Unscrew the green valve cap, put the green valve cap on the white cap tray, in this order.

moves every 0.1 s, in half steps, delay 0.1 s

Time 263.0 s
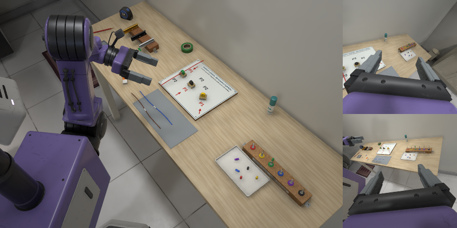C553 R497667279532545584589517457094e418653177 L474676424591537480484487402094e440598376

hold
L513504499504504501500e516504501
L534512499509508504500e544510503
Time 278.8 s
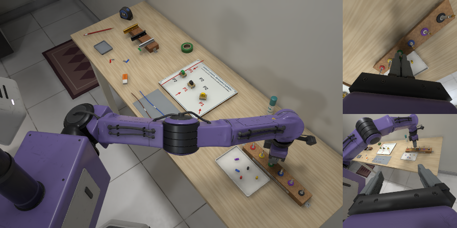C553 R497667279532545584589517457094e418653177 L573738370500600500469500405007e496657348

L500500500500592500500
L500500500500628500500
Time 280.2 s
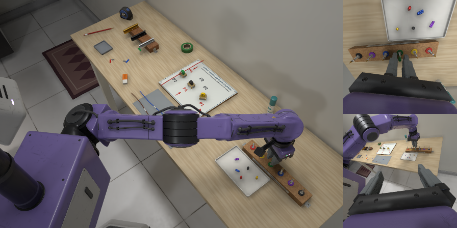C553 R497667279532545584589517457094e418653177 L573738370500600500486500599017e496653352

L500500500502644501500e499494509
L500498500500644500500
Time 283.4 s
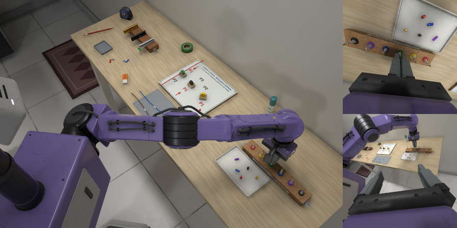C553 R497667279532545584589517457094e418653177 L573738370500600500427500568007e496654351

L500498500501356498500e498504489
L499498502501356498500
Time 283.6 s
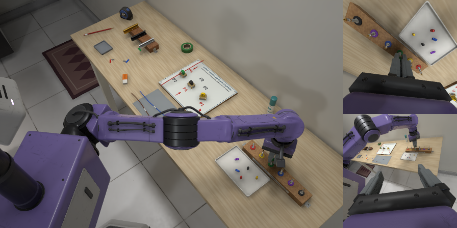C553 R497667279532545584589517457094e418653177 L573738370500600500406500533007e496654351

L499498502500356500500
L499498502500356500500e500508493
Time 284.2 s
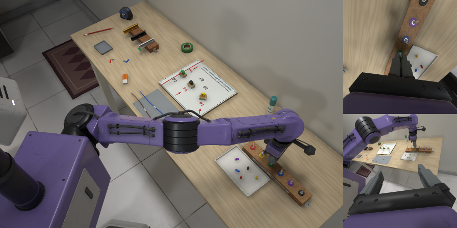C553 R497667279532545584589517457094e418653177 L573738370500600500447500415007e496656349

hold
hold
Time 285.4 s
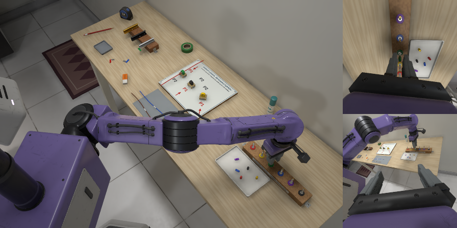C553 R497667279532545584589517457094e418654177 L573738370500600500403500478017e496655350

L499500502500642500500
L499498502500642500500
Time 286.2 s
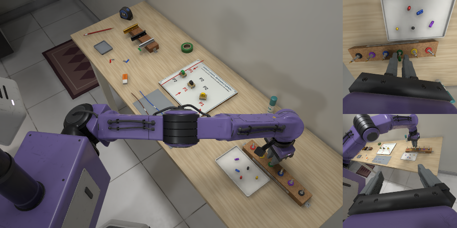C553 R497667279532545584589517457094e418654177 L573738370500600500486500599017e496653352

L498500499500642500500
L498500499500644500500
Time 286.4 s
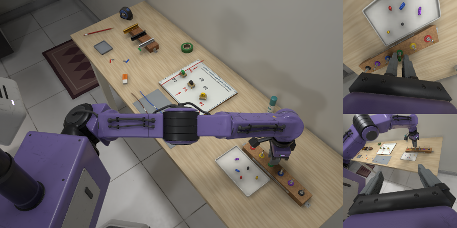C553 R497667279532545584589517457094e418654177 L573738370500600500517500599017e496653353

L500500500500644500500
L500500500500642500500e501494510
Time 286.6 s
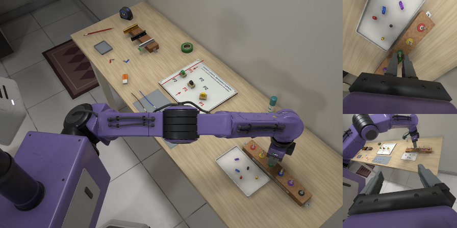C553 R497667279532545584589517457094e418654177 L573738370500600500564500577017e497652354

L500498500500642500500
L500498500500642500500
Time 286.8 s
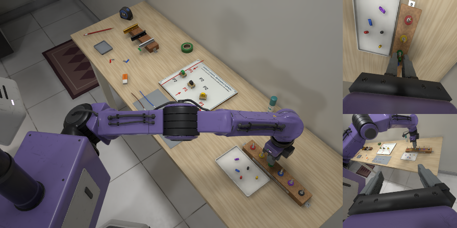C553 R497667280532545584589517457094e418653177 L573738370500600500589500545017e497651355

L500498500501642498500
L499500502501642498500e501492510
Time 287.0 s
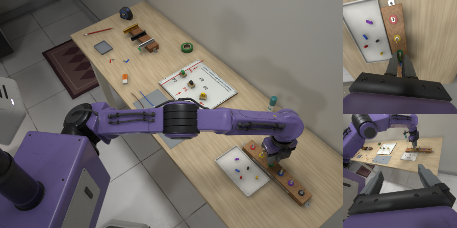C553 R497667279532545584589517457094e418653177 L573738370500600500600500505017e497650356

L500500500501642498500
L500500500500644500500
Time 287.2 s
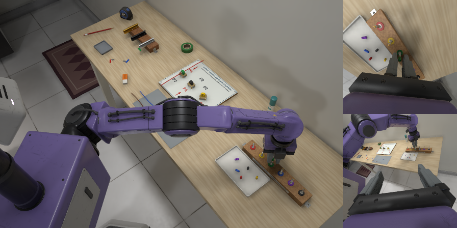C553 R497667279532545584589517457094e418654177 L573738370500600500594500465017e497650357

L500498500500636500500
L500498500500602500500
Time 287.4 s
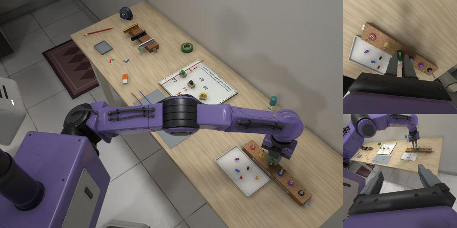C553 R497667279532545584589517457094e418654177 L573738370500600500572500430017e497649359

L500500500500552500483
L500500500500480500500e499504490
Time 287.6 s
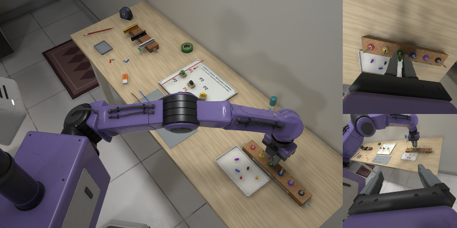C553 R497667280532545584589517457094e418653177 L573738370500600500555500416016e497649360

L500500500500418500500
L500500500500378500500
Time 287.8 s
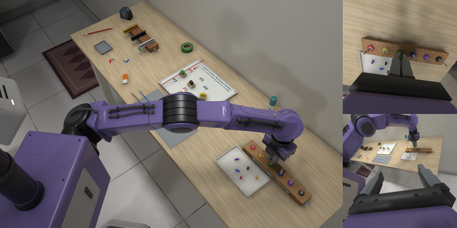C553 R497667279532545584589517457094e418653177 L573738370500600500568500427007e497649359

L500500500500362500500
L500500500500358500500
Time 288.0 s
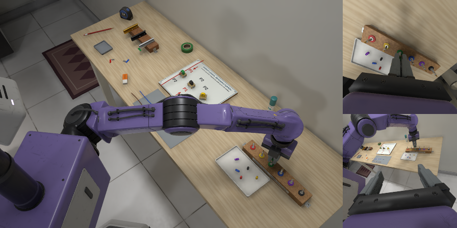C553 R497667279532545584589517457094e418653177 L573738370500600500591500458007e497650357

L500500500500356500500e499510480
L500500500500356500500
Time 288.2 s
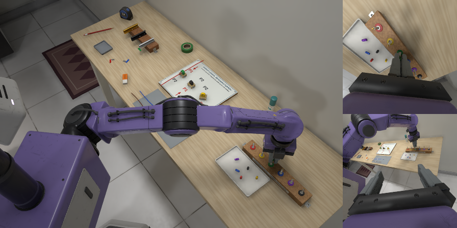C553 R497667280532545584589517457094e418653177 L573738370500600500600500499007e497650356

L500500500500356500500
L500500500500356500500
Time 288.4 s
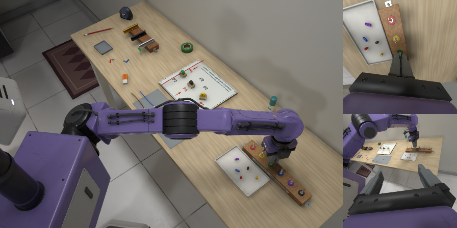C553 R497667279532545584589517457094e418653177 L573738370500600500592500540007e496651355

L500500500500356500500
L500500500500356500500e500510486
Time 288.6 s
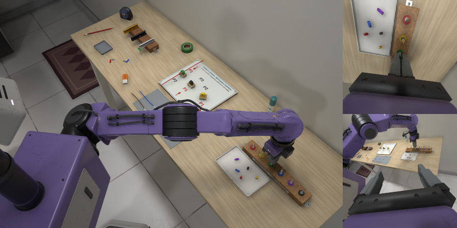C553 R497667279532545584589517457094e418653177 L573738370500600500575500566007e496651354

L500500500500356500500
L500500500500356500500
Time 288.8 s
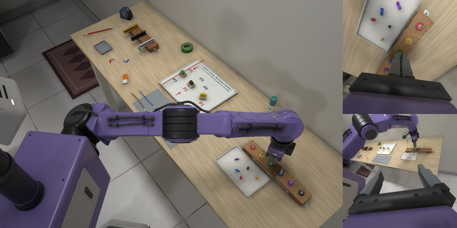C553 R497667279532545584589517457094e418653177 L573738370500600500532500595007e496652353

L500500500500356500500
L500500500500356500500e499510490
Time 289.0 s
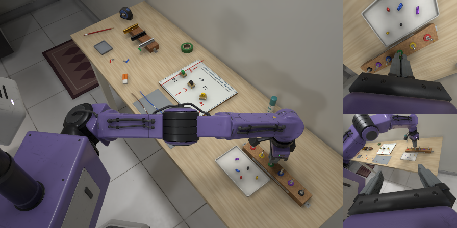C553 R497667279532545584589517457094e418653177 L573738370500600500491500600007e496653352

L500500500498356499500
L500500500500356500500
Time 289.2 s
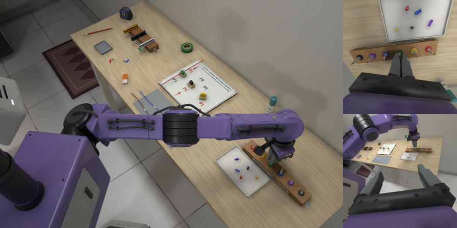C553 R497667279532545584589517457094e418653177 L573738370500600500460500592007e496653352

L502500501500356500500
L502500501500356500500e497508491
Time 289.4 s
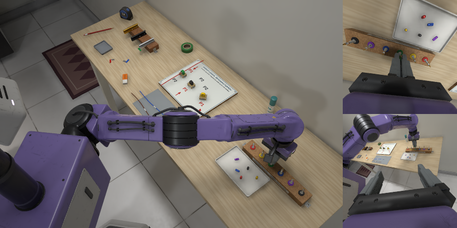C553 R497667279532545584589517457094e418654177 L573738370500600500420500560007e496654351

L499500502500356500500
L499500502501358498500
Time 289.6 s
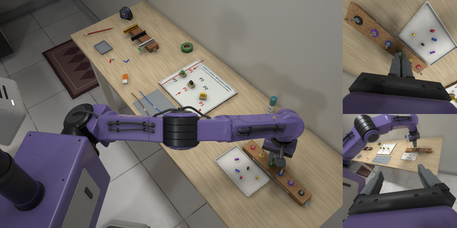C553 R497667279532545584589517457094e418653177 L573738370500600500402500522007e496655350

L499500502501356498500
L499500502500356500500e501510491
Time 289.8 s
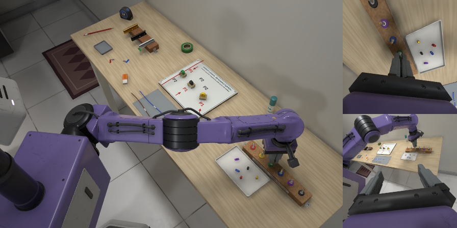C553 R497667279532545584589517457094e418653177 L573738370500600500402500481007e496655349

L499500502500356500500
L499500502500356500500
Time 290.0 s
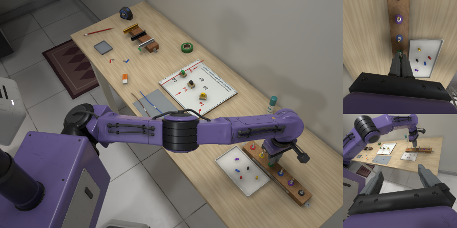C553 R497667279532545584589517457094e418653177 L573738370500600500413500451007e496655349

L499500502500364500500
L499500502500402500500
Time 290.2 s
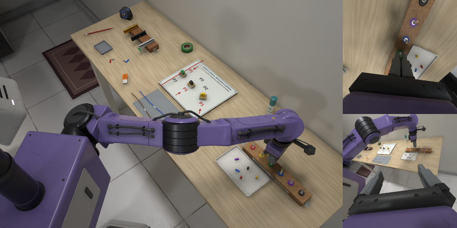C553 R497667279532545584589517457094e418653177 L573738370501600500448500415007e496656348

hold
hold
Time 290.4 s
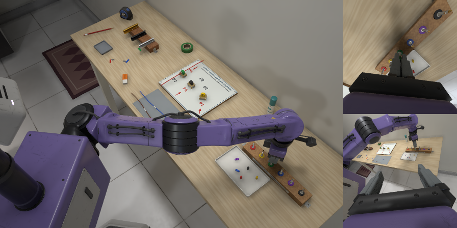C553 R497667279532545584589517457094e418653177 L573738370501600500467500406007e496656348

hold
hold
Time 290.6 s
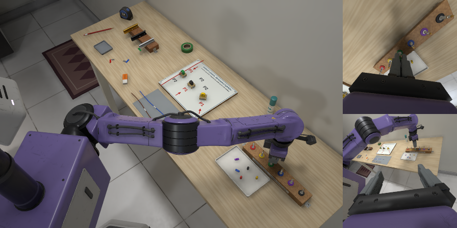C553 R497667279532545584589517457094e418653177 L573738370501600500469500405007e496656348

hold
L499500502500544500510
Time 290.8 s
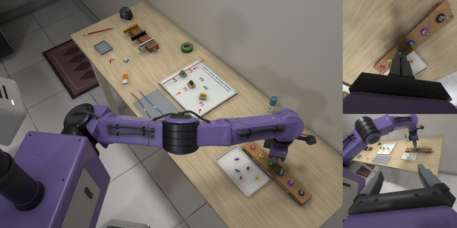C553 R497667279532545584589517457094e418653177 L573738370501600500469500405007e496656348

L499500502500588500500e501504498
L499500502502622501500
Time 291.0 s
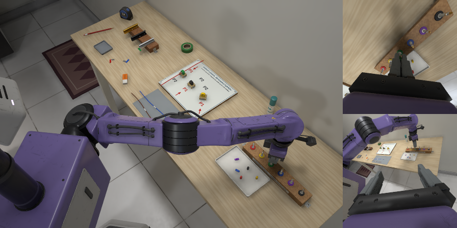C553 R497667279532545584589517457094e418653177 L573738370500600500458500409017e496656349

L501500498502634501500
L501500498500636500500
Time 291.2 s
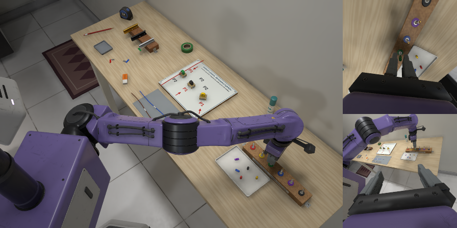C553 R497667280532545584589517457094e418653177 L573738370500600500421500438017e496656348

L501500498500636500500
L500498500500636500500e499494504
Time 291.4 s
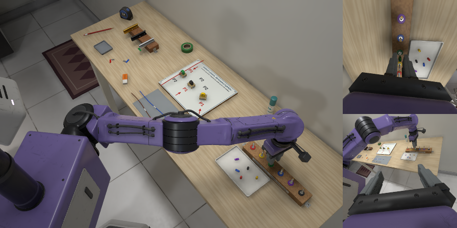C553 R497667279532545584589517457094e418653177 L573738370500600500404500473017e496655349

L500498500500636500500
L499498502500638500500
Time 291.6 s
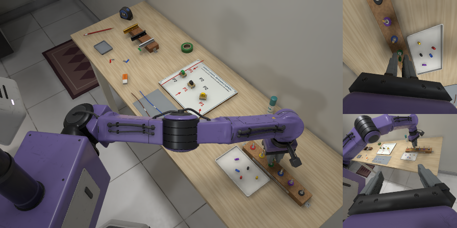C553 R497667279532545584589517457094e418654177 L573738370500600500401500512017e496655350

L500500500500638500500
L500500500500638500500e499496504
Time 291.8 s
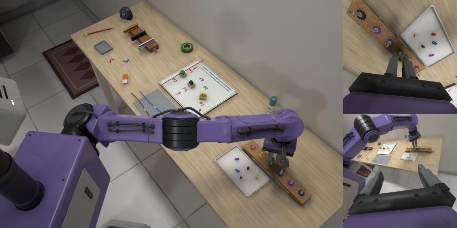C553 R497667279532545584589517457094e418654177 L573738370500600500414500550017e496654351

L500500500500636500500
L500500500500636500500
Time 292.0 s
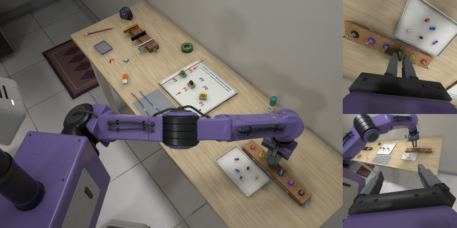C553 R497667279532545584589517457094e418654177 L573738370500600500432500574017e496654351

L500500500500636500500
L500500500500636500500e498494506
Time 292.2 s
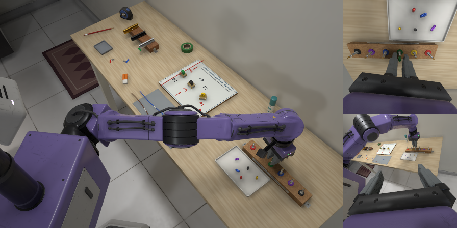C553 R497667279532545584589517457094e418653177 L573738370500600500466500594017e496653351

L500498500500636500500
L498500499502638501500
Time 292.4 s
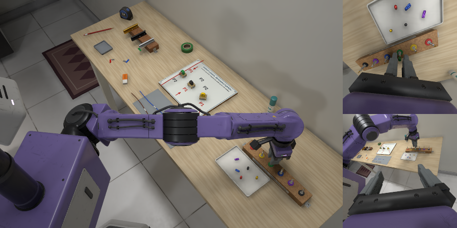C553 R497667279532545584589517457094e418653177 L573738370500600500514500599017e496653352

L498500499500638500500
L500500500501638498500e500492507
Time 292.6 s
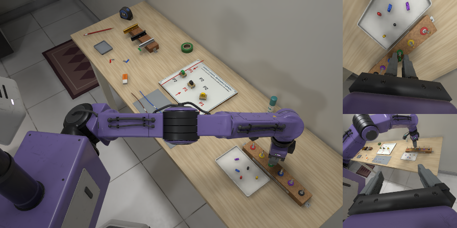C553 R497667279532545584589517457094e418653177 L573738370500600500543500590017e496652353

L499500502500636500500
L500500500500636500500
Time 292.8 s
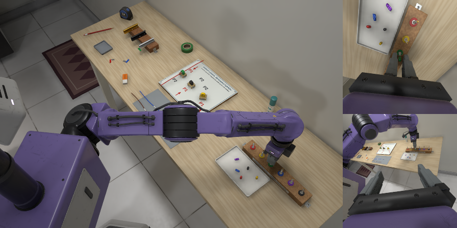C553 R497667279532545584589517457094e418653177 L573738370500600500581500559017e497651354

L500498500500636500500
L500498500501638498500e499490509
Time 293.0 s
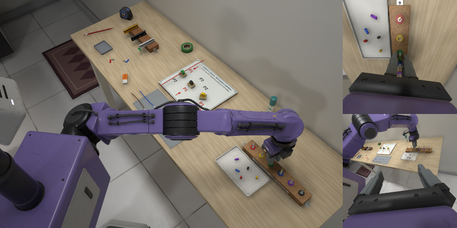C553 R497667279532545584589517457094e418653177 L573738370500600500597500523017e497651356

L500498500501636498500
L500500500501636498500
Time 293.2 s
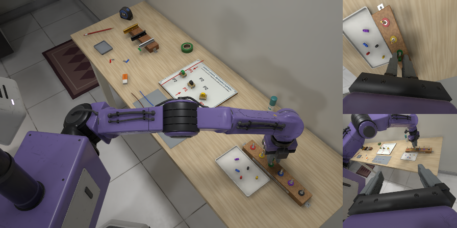C553 R497667279532545584589517457094e418654177 L573738370500600500599500483017e497650356

L500500500500630500500
L499500502500598500500e502496508
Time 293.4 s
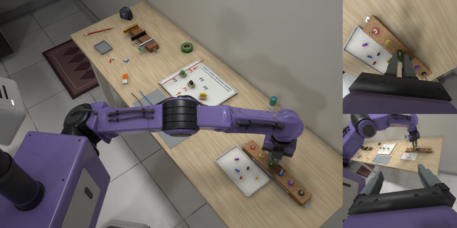C553 R497667279532545584589517457094e418654177 L573738370500600500585500447017e497649358

L499500502500552500483
L500500500500482500500
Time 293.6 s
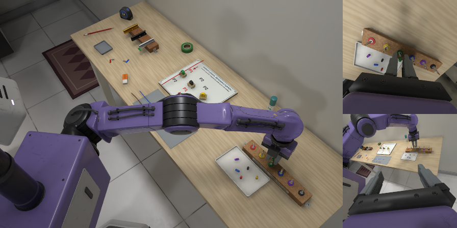C553 R497667280532545584589517457094e418653177 L573738370500600500572500430013e497649358

L501500498500422500500
L500500500500382500500
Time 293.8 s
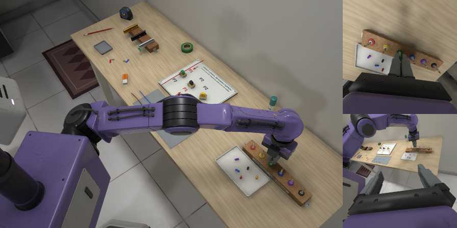C553 R497667279532545584589517457094e418653177 L573738370500600500577500436007e497649358

L500500500500366500500
L500500500500362500500e499510483
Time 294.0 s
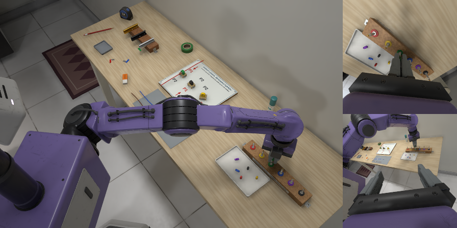C553 R497667280532545584589517457094e418653177 L573738370500600500597500477007e497650357

L500500500500362500500
L500500500500362500500
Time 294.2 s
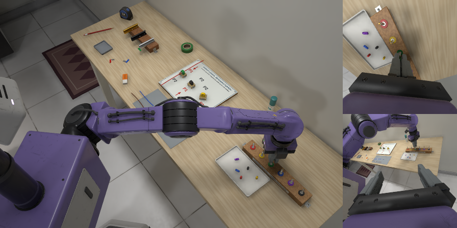C553 R497667279532545584589517457094e418653177 L573738370500600500599500517007e497651355

L500500500500362500500
L500500500500362500500e499508487
